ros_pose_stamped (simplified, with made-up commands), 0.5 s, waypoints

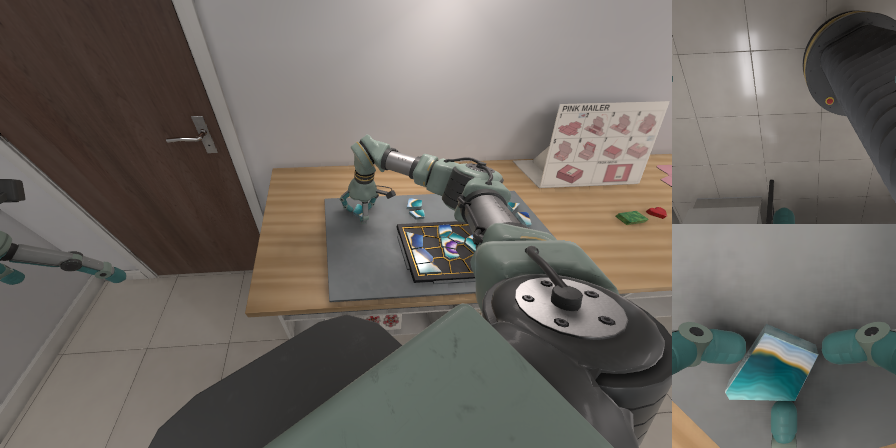R 546 -411 19, 0 0 -100, -13 99 0, 52, tips 0 -34 136, 30 17 135, -30 17 135. L 395 220 316, 0 0 -100, 0 -100 0, 142, tips 0 82 147, 71 -41 147, -71 -41 147. Base. Head -31 48. Camera 94 -41 611, 57 -34 -75, -51 -86 0
right_pose: {position: {x: 0.5457, y: -0.4105, z: 0.0194}, orientation: {x: 0.063, y: -0.998, z: -0.001, w: 0.000}}
right_gripper: {position: 0.0522}
right_thumb: {thumb_x: 0.0000, thumb_y: -0.0341, thumb_z: 0.1357}
right_index: {index_x: 0.0296, index_y: 0.0169, index_z: 0.1354}
right_middle: {middle_x: -0.0296, middle_y: 0.0171, middle_z: 0.1355}
left_pose: {position: {x: 0.3946, y: 0.2204, z: 0.3161}, orientation: {x: 1.000, y: 0.001, z: -0.001, w: 0.001}}
left_gripper: {position: 0.1421}
left_thumb: {thumb_x: 0.0000, thumb_y: 0.0820, thumb_z: 0.1466}
left_index: {index_x: 0.0711, index_y: -0.0411, index_z: 0.1465}
left_middle: {middle_x: -0.0711, middle_y: -0.0410, middle_z: 0.1465}
base: {forward: 0.0000, left: 0.0000, turn_left: 0.000}
head: {pan: -0.539, tilt: 0.839}

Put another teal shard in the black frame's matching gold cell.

right_pose: {position: {x: 0.5459, y: -0.4106, z: 0.0194}, orientation: {x: 0.063, y: -0.998, z: -0.001, w: 0.000}}
right_gripper: {position: 0.0404}
right_thumb: {thumb_x: 0.0000, thumb_y: -0.0319, thumb_z: 0.1351}
right_index: {index_x: 0.0229, index_y: 0.0136, index_z: 0.1322}
right_middle: {middle_x: -0.0239, middle_y: 0.0137, middle_z: 0.1323}
left_pose: {position: {x: 0.3948, y: 0.2204, z: 0.3161}, orientation: {x: 1.000, y: 0.001, z: -0.002, w: 0.001}}
head: {pan: -0.537, tilt: 0.838}
